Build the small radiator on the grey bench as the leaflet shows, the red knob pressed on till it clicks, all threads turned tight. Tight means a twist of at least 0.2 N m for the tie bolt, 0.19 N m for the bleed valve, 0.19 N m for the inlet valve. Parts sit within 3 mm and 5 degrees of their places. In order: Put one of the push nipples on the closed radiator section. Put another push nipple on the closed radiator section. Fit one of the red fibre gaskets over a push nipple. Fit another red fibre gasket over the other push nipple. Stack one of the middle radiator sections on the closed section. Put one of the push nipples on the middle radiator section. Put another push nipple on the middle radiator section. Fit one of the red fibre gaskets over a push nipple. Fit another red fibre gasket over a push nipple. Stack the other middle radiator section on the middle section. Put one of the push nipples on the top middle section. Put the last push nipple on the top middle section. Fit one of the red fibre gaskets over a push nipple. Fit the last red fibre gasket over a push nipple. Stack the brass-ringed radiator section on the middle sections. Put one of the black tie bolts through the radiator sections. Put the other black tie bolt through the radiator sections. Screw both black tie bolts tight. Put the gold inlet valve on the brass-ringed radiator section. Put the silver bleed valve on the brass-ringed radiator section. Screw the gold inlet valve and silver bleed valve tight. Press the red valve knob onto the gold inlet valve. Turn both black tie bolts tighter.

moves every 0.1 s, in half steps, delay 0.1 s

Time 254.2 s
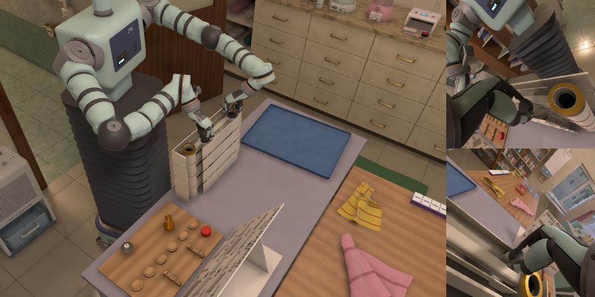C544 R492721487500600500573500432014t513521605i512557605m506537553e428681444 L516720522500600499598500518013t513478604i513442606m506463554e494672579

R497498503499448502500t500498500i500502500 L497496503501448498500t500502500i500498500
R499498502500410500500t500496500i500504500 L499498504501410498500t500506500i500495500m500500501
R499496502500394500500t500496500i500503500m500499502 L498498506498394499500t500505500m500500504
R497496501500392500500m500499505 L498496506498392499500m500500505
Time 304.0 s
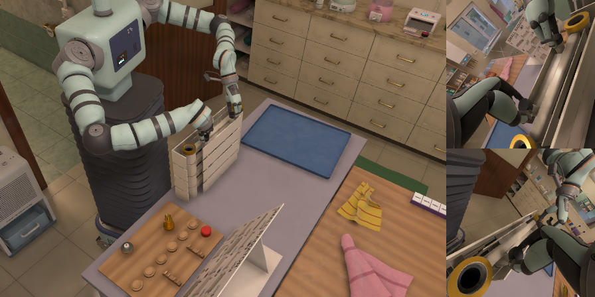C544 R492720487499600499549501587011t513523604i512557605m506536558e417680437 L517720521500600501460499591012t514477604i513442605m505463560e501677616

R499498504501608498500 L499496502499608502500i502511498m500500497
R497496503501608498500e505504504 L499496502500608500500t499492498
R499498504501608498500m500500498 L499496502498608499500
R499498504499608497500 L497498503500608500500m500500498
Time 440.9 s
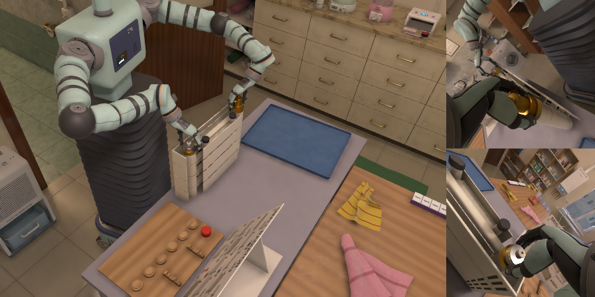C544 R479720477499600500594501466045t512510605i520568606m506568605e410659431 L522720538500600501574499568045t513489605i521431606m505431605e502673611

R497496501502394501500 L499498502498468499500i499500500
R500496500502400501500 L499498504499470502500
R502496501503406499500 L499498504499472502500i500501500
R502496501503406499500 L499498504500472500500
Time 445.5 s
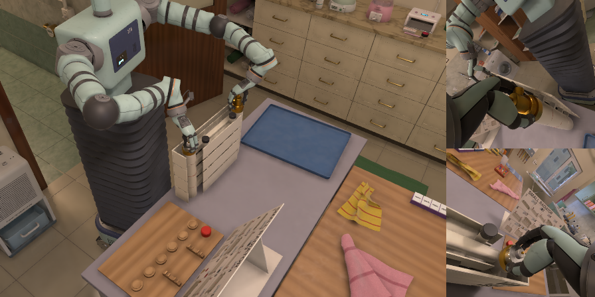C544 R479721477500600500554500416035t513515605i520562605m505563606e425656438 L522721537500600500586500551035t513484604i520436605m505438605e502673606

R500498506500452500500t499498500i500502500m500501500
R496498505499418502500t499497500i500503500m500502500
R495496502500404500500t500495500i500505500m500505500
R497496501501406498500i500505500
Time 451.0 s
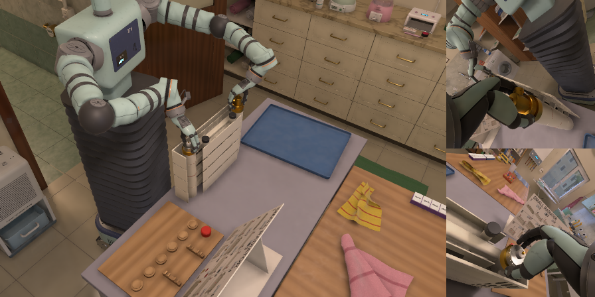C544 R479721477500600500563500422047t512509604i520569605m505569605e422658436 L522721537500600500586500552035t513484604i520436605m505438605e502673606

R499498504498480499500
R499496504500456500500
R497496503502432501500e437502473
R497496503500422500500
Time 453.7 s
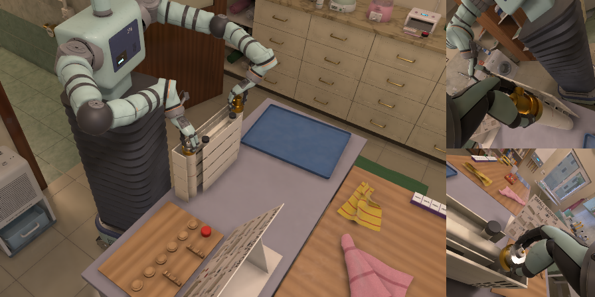C544 R479721477500600500564500423032t507518604i521562605m505563605e421659436 L522721537500600500586499551035t513484605i520436605m505438605e502673606

Rt513520495i497491498 Lt499495499m500504499
Lt499494499
Lt499493499
Rt514520495
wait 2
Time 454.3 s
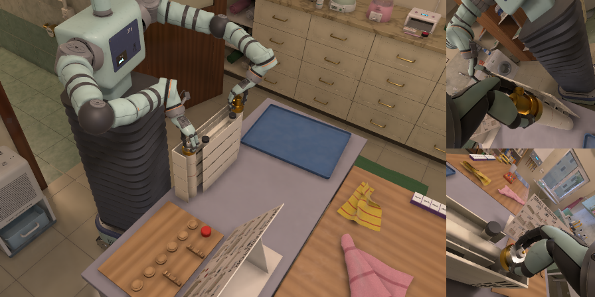C544 R479721477500600500564500423033t509518604i520562605m505563605e422659436 L522721537500600500586500552035t512485604i520436605m505438605e502673606

Rt510515497i498493499m500492498
Rt503505499i499498499m500497499
Rt499500500i500501500m500501500
Rt495499500i500502500m500501500
Rt496498500i500502500m500502500
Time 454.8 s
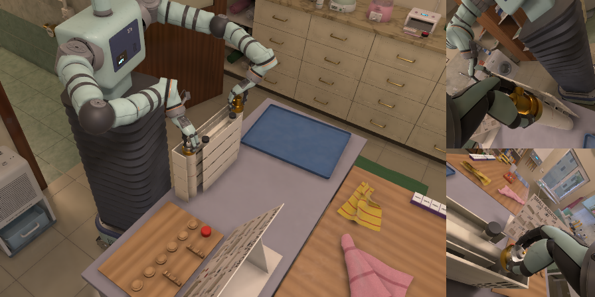C544 R479721477500600500563500423034t513517604i520563605m505564605e422659436 L522721537500600500586500552035t512484604i520436605m505438605e502673606

Rt498498500i500503500m500502500
Rt499493500i500506500m500506500
Rt501493500i500505500
Rt502495500i500503500m500502500
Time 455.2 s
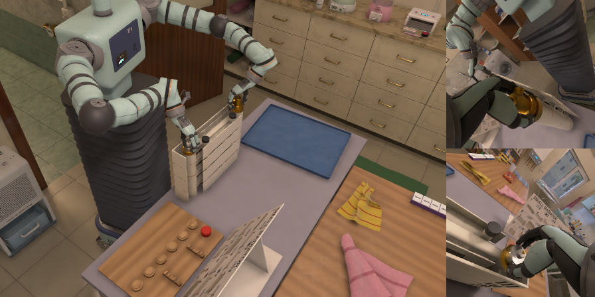C544 R479721477500600500563500422043t510512605i520568605m505569605e422659437 L522721537500600500586500552035t512484604i520436605m505438605e502673606

Rt502499500
Rt502500500
Rm501499500
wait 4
R497496501500502500500 L500498506500502500500t500497500i499503500m500502500
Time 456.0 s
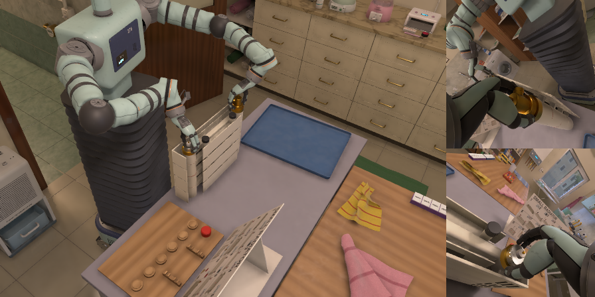C544 R479721477500600500563500422047t512509605i520569605m506569605e422659436 L522721537500600500586500552035t512484604i520436605m505438605e502673606

R497496501500504500500 Lt500499500i500501500m500501500
R497496503500500500500 L501498504500500500500t500501500i500499500m500499500
R499496504498492499500 L501498504500488500500t500502500i500498500m500498500
R499498504498486499500 L500498506500454500500t500503500i500498500m500498500
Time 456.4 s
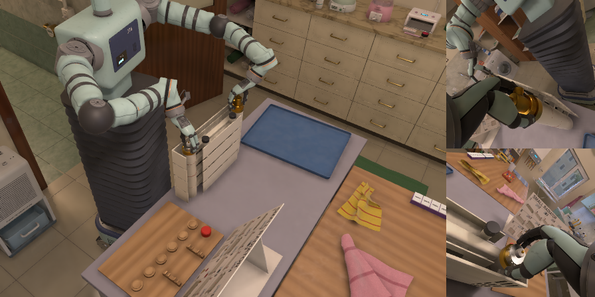C544 R478721477500600500563500422047t512509605i520569605m506569605e422658436 L523721537500600500585499552037t513485605i520434606m505437606e502673605

R499498504499480502500 L500498506498420499500t500503500i500498500m500497500
R499496504500478500500 L500498506498404499500t500505500i500495500m500494500e497500590
R499496504500478500500t500503500i500497500m500497500 L501498504497402501500i500497500m500494500
R497496501500486500500t500508500i500491500m500491500 L499498504497402501500
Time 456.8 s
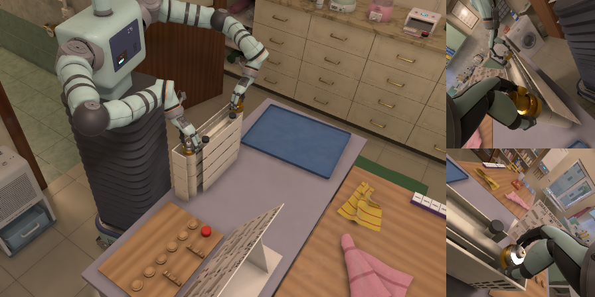C544 R479721477500600500574500433047t512509605i520569605m506569605e418659435 L523721538501600501540499592046t513489605i520430606m505432606e502673620

Rt500502500i500497500m500497500 L496498501498404499500m500499500
Rt501505499i500498500m500498499 L496496501498404499500i500501500m500501500
Rt501505499i499500500m499498499 L496496501497404501500
Rt501507499i499497500m499496499 L496496501497404501500
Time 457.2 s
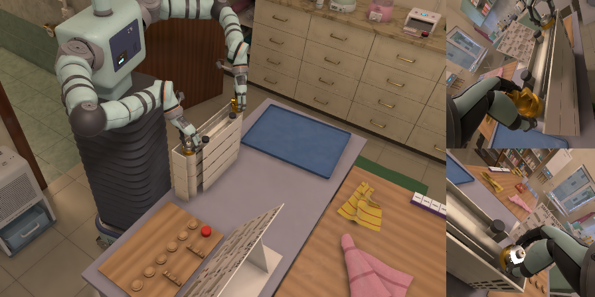C544 R479721477500600500577500436038t513514604i520565605m506565605e416660434 L523721538500600501467499595049t513491605i520430606m505430606e501666631

Rt500504500 L497496501500402500500
L497496501501402498500
L499496502499408497500
L499494502499444497500
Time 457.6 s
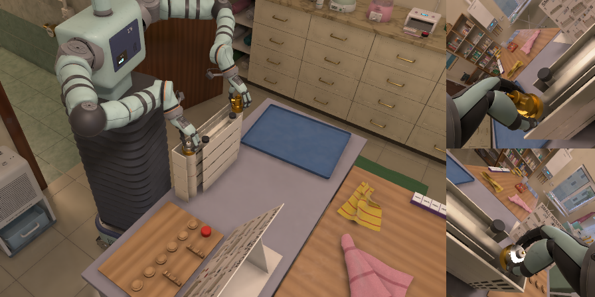C544 R479721477500600500576500436035t513516604i519564605m505565605e416660434 L523721539500600500412500548049t513491605i520431606m505430606e502664626

Rt500505500m501496500 L497496501501482498500
L497498501502496501500
Rt500505499
Ri500497499
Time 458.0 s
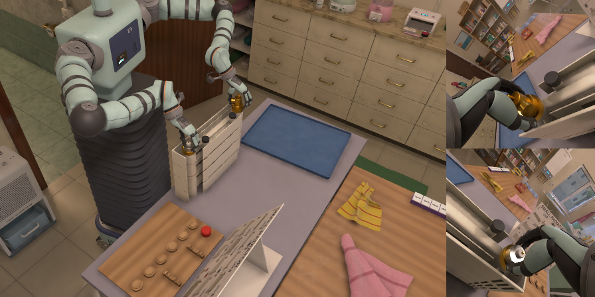C544 R479720477500600500576500436035t513516605i519563605m506564606e416659434 L523721538500600500405500533049t513491605i520431606m505430606e503664620

Rm500496499
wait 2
Rt500506499i500498500 L496498499t500497500i500502500m500503500
Lt500492500i500508500m500509500
L497496501t500488500i500512500m500512500
Ri500497500 Lt501496499i499501499m500501499
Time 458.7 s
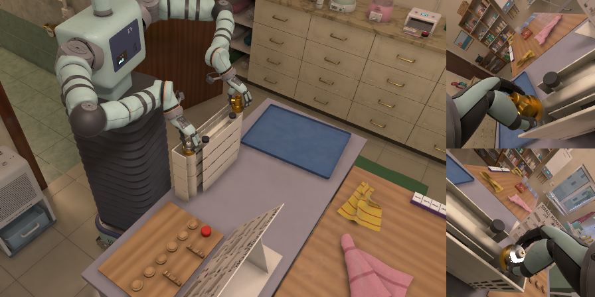C544 R478721477500600500576500435035t513516604i520563605m506564605e416660434 L522721538500600500406500533044t512489605i520433606m505433606e503664620

Lt501491498i499501499m500500498
Rm500495499 Lt502484496i499505498m500504497
L499496502500506500500t501483497i499506499
L502496501500526500500t502481496i499510498m500509498
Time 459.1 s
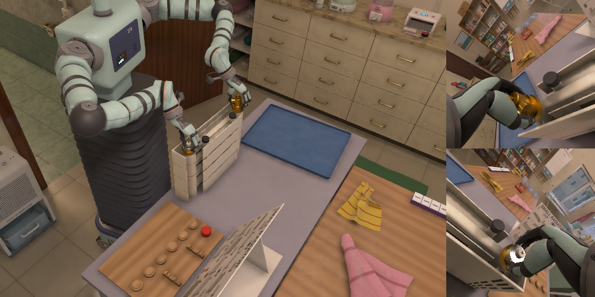C544 R478721477500600500576500435035t513516604i520563605m506564605e416660434 L522721538500600500406500533036t513485604i520436605m505437604e503664620

L502496501500548500500i499511499
L502496501500560500500
L500496500499562502500t499481496m500506499
L498496499499560502500t497481496
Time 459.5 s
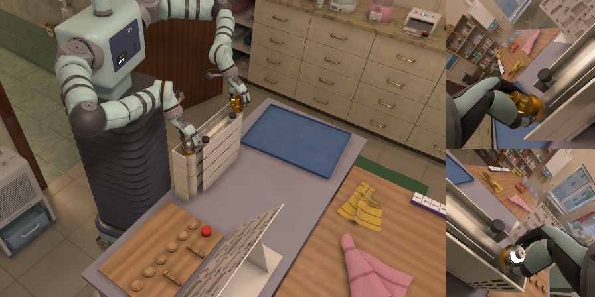C544 R479721477500600500576500435034t513516604i520563605m506564605e416660434 L523721538501600500420500560033t516484604i519437605m505440604e502665626

L498496499498556499500t495481496i500510498
L498496499499536497500
Lt492482495
hold
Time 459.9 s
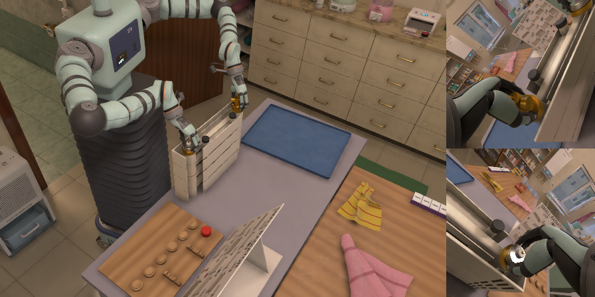C544 R478721477500600500576500435034t513516604i520563605m506564605e416660434 L523721538501600500448501585032t519483604i520437605m504439604e501665631

hold
Lt490481495m501506498
hold
hold
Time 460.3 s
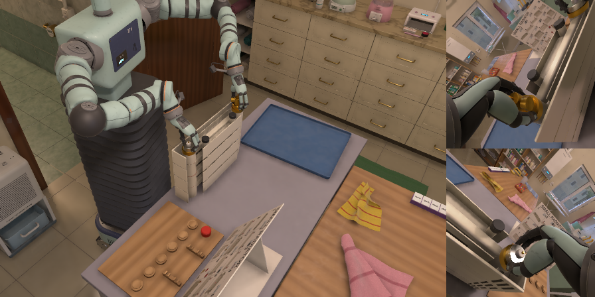C544 R478721477500600500576500435034t513516604i520563605m506564605e416660434 L523721538501600500448501586033t518483604i520438605m504439604e501665631

L499496502500502500500t494491498i500505499m501503499
Lt501500500i499500500m500501500
Lt501501500i500499500m500499500
Lt501501500i500498500m500498500
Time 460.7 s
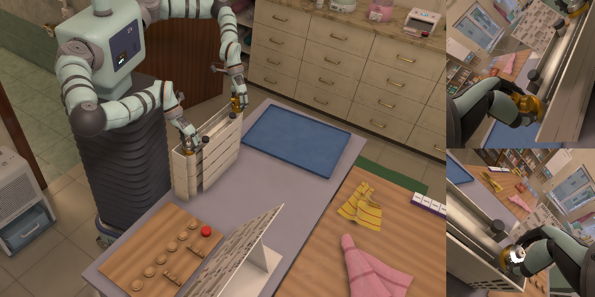C544 R479721477500600500576500435034t513516604i520563605m506564605e416660434 L523721538500600500449501586035t518485604i520437605m504439605e501665631

Lt500501500i500498500m500497500
Lt499502500i500497500m500497500
Lt497506500i500495500m500494500
Lt496505500m501495501
Lt496504500m501496501
Lt497501500
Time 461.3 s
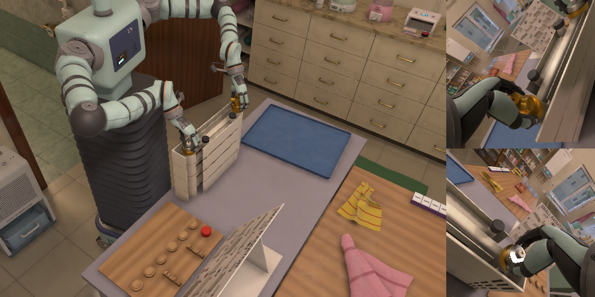C544 R479721477500600500576500435034t513516604i520563605m506564605e416660434 L523721538501600500449501586045t517490605i520432605m504433605e501665631

Lt498500500m501499500
Lt498500500
hold
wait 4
L497498501500492500500
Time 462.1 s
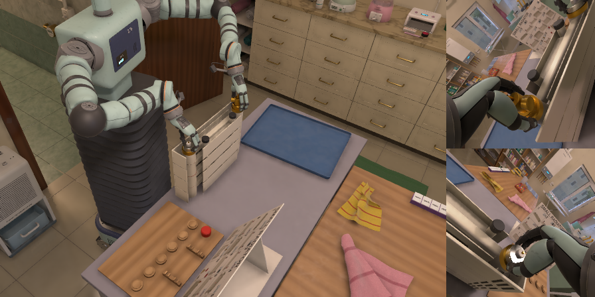C544 R479721477500600500576500435034t513516604i520563605m506564605e416660434 L523721538501600500449501586048t513491605i520431605m506431605e501665631

L497498503500480500500e503492492
L497498503500456500500
L497498501500430500500
L497496501500420500500
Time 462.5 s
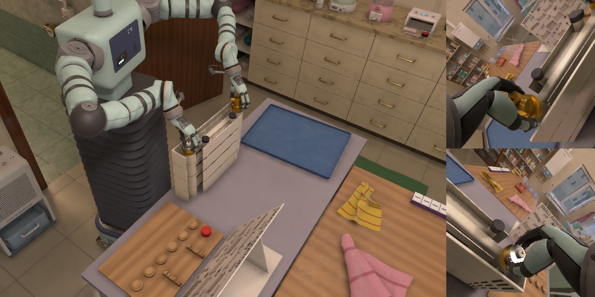C544 R479721477500600500576500435034t513516604i520563605m506564605e416660434 L523721538500600500429500570048t513491605i520431605m506431605e502664629

L497496501500426500500
L497496501501454498500
hold
L499496504500498500500
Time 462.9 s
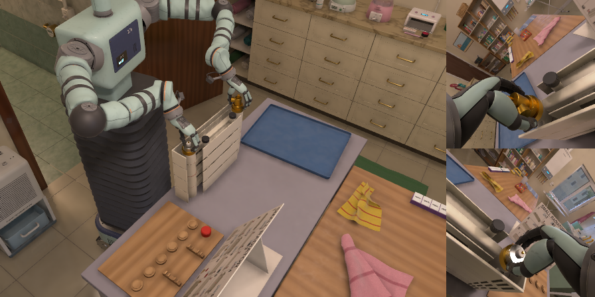C544 R478721477500600500576500435034t513516604i520563605m506564605e416660434 L522721538501600500406501534048t513491605i520431605m506431605e503663620

R499498504
L497498501500500500500
L497498501
hold
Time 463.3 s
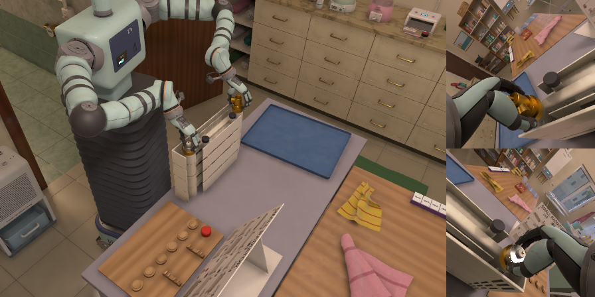C544 R479721477500600500576500435034t513516604i520563605m506564605e416660434 L522721538500600500406500533048t513491605i520431605m506431605e503663620

Lt500497500i500503500m500503500
Lt500492500i500508500m500509500
Lt500495500i500506500m500506500
Lt500494499i500502499m500502499
Lt501488498i499503499m500502498
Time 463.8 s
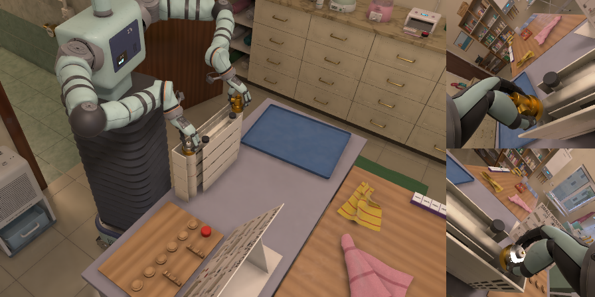C544 R479721477500600500576500435034t513516604i520563605m506564605e416660434 L522721538500600500406500533039t513488605i520436605m506437605e503663620

Lt501481496i499507499m499506498
L501496503500504500500i499508499
L501496503500526500500t501481496i499511498m499509498
L501496503500548500500t501481496
L501496503500558500500
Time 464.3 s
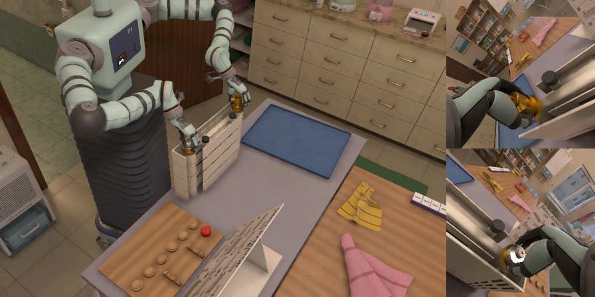C544 R478721477500600500576500436034t513516604i520563605m506564605e417660434 L522721538501600500409501541035t514484604i519437605m505438604e503664622

L501496503499562502500t497481496m501507498
L502496501499562502500t494482496
L500494500499558502500
L498494499499538502500t492482496
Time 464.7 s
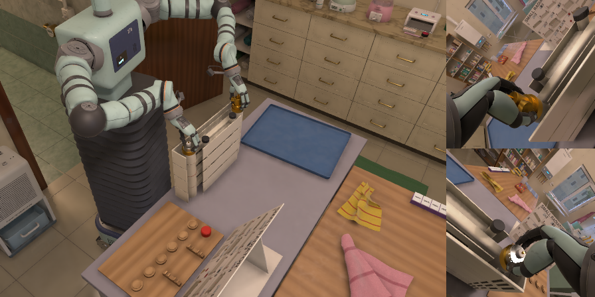C544 R479721477500600500576500435034t513516604i520563605m506564605e416660434 L523721538501600500436500576033t518484604i519437605m504440604e502665629

hold
Rt502506500i499498500
hold
hold
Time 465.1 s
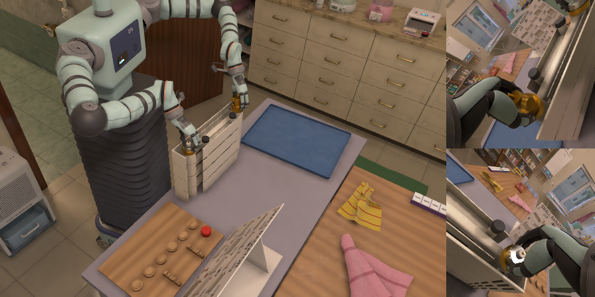C544 R479721477500600500576500435034t512516604i520562605m505564605e416660434 L523721538500600500448500586031t512482604i519437605m504441604e501665631

hold
L496496501500500500500
hold
hold
hold
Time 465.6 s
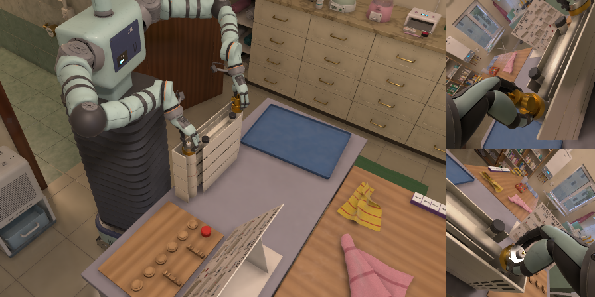C544 R479721477500600500576500436034t513516605i520563606m505564605e416660434 L524721539500600500448500585030t510481604i519437605m505442604e501665631

L497496501500500500500
Lt502485496i500512498
hold
hold
L497496501500500500500
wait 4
Lt501491499i499507499m500502500
Lt500499500i500501500m500501500
Lt500501500i500499500m500499500
Lt500501500i500498500m500498500
Lt500502500i500498500m500497500
Lt500502500i500497500m500497500
Lt501508500i500494500m500492500
